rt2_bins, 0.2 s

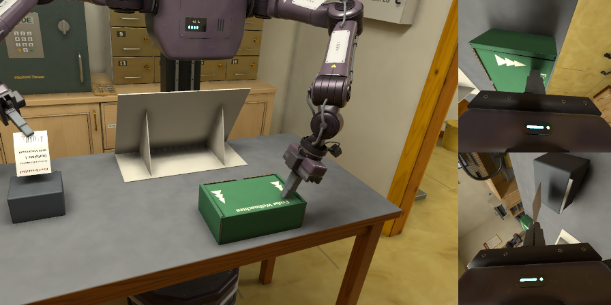R 215 -503 187, 66 50 -56, -64 -1 -77, 0. L 541 86 98, -10 -31 -95, 99 -2 -10, 0. Base. Camera 1182 -409 593, -80 40 -44, 41 91 8

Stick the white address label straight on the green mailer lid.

0 125 129 140 128 128 128 255 128 128 128 128 128 128 255 128 128 128
